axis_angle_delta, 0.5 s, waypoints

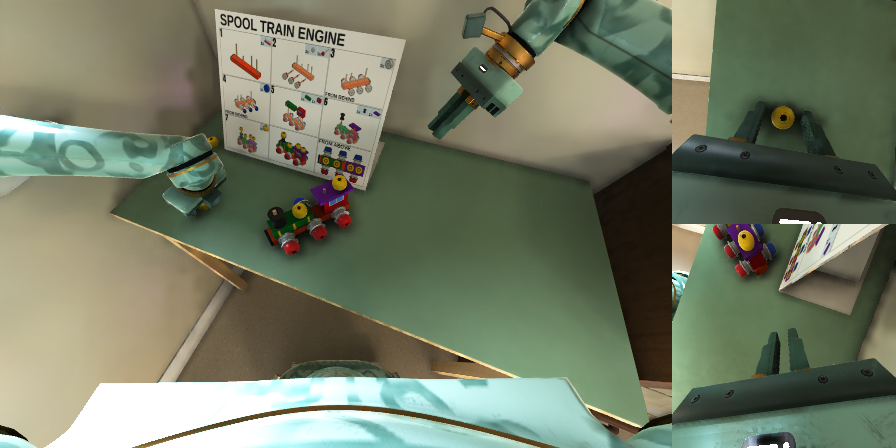R 602 -208 160, -9 50 -86, 98 18 0, 13. L 532 315 17, 26 44 -86, 87 -49 1, 51. Base. Camera 213 -1 447, 51 -1 -86, -1 -100 0

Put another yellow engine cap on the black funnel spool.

right position: -0.1 -0.1 0.0
left position: 0.0 0.0 0.1; gripper: 0.0
base: 0.0 0.0 0.0
